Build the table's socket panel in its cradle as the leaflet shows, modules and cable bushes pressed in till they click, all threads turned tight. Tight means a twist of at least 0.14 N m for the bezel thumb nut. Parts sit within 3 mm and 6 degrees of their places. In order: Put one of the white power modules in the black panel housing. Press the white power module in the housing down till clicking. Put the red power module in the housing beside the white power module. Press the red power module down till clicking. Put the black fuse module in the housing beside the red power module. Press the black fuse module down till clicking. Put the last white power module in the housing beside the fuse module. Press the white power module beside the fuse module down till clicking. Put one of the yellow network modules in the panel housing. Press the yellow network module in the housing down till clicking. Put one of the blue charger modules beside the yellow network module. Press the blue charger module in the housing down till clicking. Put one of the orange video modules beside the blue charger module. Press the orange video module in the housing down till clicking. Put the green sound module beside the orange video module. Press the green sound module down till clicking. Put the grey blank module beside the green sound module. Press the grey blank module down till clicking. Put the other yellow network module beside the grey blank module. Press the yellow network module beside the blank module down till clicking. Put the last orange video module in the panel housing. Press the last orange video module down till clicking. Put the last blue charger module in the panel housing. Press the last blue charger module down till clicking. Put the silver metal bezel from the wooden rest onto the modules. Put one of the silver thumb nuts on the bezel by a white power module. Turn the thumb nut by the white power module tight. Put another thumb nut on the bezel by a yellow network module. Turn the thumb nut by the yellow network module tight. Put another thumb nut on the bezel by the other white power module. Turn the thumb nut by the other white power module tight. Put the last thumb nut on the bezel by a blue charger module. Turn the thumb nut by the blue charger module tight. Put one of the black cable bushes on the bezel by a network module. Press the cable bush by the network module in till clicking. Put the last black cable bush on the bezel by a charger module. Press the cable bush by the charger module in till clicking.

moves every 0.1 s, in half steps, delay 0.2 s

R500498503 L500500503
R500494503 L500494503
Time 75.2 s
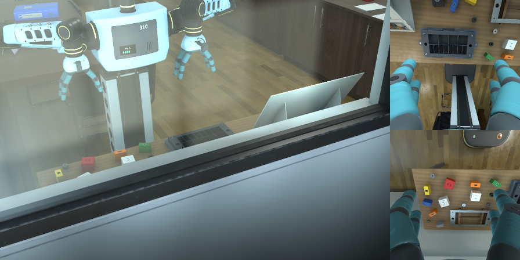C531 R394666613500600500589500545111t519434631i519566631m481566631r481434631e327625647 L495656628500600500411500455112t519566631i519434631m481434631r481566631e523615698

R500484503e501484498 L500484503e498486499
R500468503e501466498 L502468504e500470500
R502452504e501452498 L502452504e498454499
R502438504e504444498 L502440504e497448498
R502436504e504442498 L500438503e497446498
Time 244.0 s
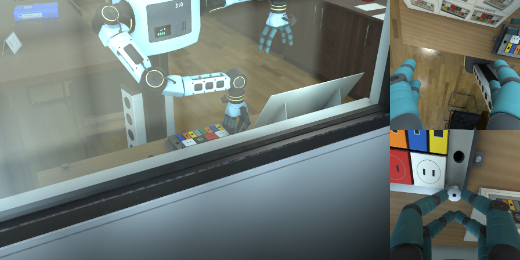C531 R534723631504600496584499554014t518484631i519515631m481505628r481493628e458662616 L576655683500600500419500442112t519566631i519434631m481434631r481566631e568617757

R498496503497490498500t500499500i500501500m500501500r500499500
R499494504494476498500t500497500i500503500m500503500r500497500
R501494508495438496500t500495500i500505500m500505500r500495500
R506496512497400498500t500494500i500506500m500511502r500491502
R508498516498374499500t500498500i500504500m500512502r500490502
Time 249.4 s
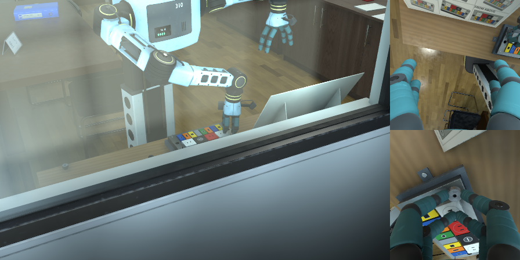C531 R527723636491600502482500402014t518485630i519515631m481507628r481496627e465644606 L576655683500600500419500442112t519566631i519434631m481434631r481566631e568618757

R511498516500636500500
R513498513500636500500
R516498509500636500500e490524510
R518498506500636500500
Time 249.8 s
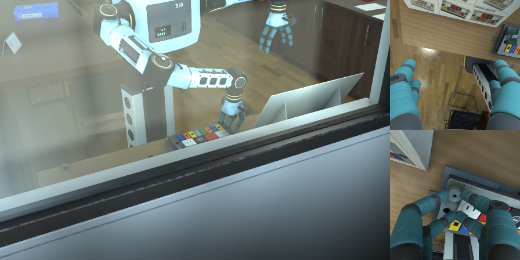C531 R529723639495600507415499447014t518485630i519515631m481507628r481496627e463647607 L576655683500600500419500442112t519566631i519434631m481434631r481566631e568618757

R518498503498636499500
R517498498498634499500
R515498494498636499500
R514498491500636500500
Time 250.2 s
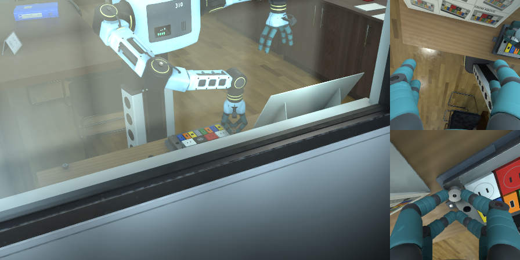C531 R533723640502600508404499528014t518485630i519515631m481507628r481496627e461651609 L576655683500600500419500442112t519566631i519434631m481434631r481566631e568617757

R513498487500636500500
R509498484500636500500
R503498482498636499500
R500498480498636499500
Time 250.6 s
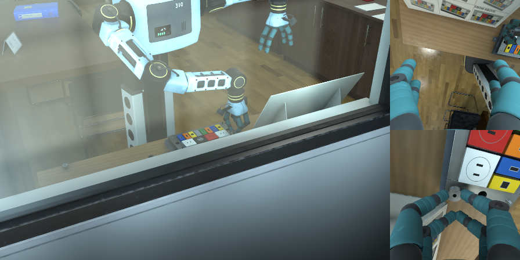C531 R536723637508600504466499594014t518485630i519515631m481507628r481496627e460655610 L576655683500600500419500442112t519566631i519434631m481434631r481566631e568617757

R495498481498636499500
R492498481500636500500
R488498483500636500500e493526525
R487498485500628500500e494526528
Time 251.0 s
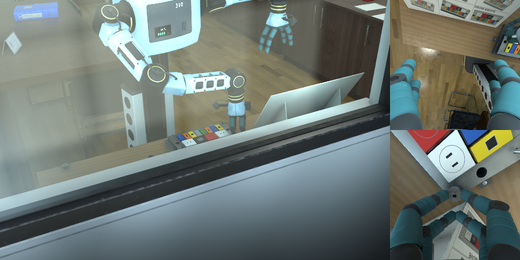C531 R535723633508600496547500588014t518485630i519515631m481507628r481496627e458658612 L576655683500600500419500442112t519566631i519434631m481434631r481566631e568617757

R487498490500590500500
hold
hold
hold
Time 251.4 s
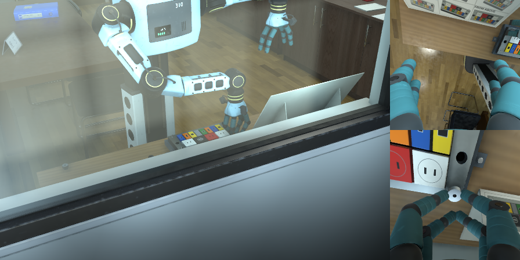C531 R534723632505600493583499555014t518485630i519515631m481507628r481496627e457662616 L576655683500600500419500442112t519566631i519434631m481434631r481566631e568617757

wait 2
R497496500t500509497i499483493m500491496r500509496
R497494500t500503499i500494498m500497499r500503499
R497494500500494500500t500499500i500501500m500501500r500499500
R499494502500480500500t500497500i500503500m500503500r500497500
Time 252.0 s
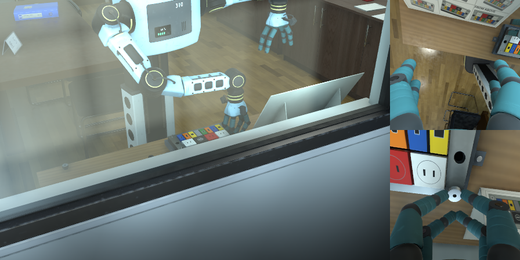C531 R534723632505600493583500555014t518484630i519515631m481507628r481495628e457662616 L576655683500600500419500442112t519566631i519434631m481434631r481566631e568617757

R504494508500440500500t500496500i500504500m500504500r500496500
R507496513500400500500
R508498516500374500500t500499500
R504498518500366500500i500502500m500507502r500491502
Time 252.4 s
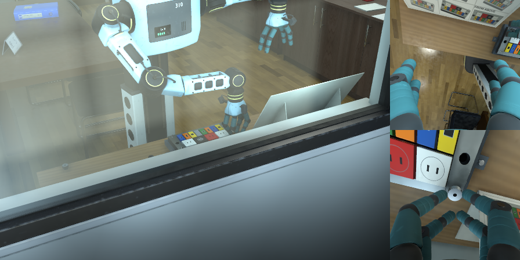C531 R535723633507600495554500584023t518480630i519519631m481511628r481491628e458660614 L576655683500600500419500442112t519566631i519434631m481434631r481566631e568617757

R500498520500364500500t500499500m500508502r500490502
R497498520501362498500m500508502r500490502
R493498520501362498500t500499501r500493502
R488498519502362501500m500503501
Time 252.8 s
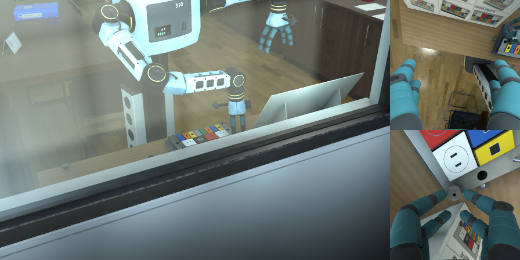C531 R536723636509600501484500599025t518479630i519521631m481518630r481483630e459656611 L576655683500600500419500442112t519566631i519434631m481434631r481566631e568617757

R483498515500362500500m500502501
R482498514500362500500
R478498509500362500500r500499500
R478498506500362500500
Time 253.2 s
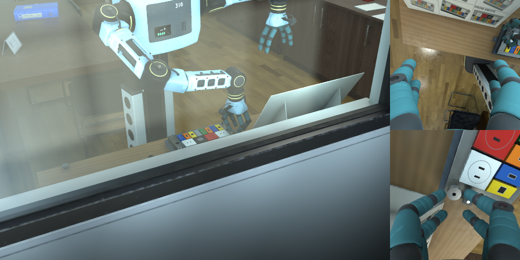C531 R533723640504600508410500544026t518479631i519521631m481521631r481479631e461652608 L576655683500600500419500442112t519566631i519434631m481434631r481566631e568617757

R477498500502364501500
R478498496502364501500
R479498491500362500500
R480498490500362500500
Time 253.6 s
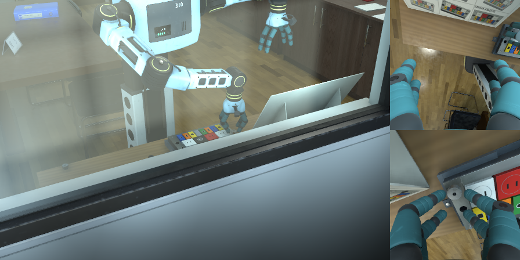C531 R530722640497600508404500472026t518479631i519521631m481521631r481479631e463648607 L576655683500600500419500442112t519566631i519434631m481434631r481566631e568617757

R484498488500362500500
R487498485500362500500
R492498481500362500500
R496498479500362500500e508486499
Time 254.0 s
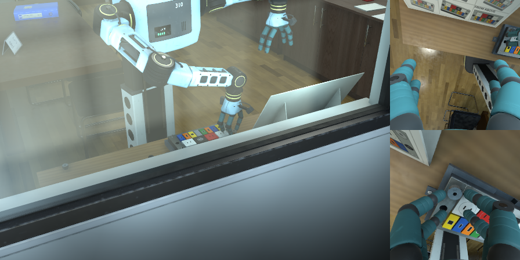C531 R527722637492600503458499409026t518479631i519521631m481521631r481479631e465644606 L576655683500600500419500442112t519566631i519434631m481434631r481566631e568617757

R499498479502364501500
R502498481502364501500
R506498482500364500500
R511498486500362500500
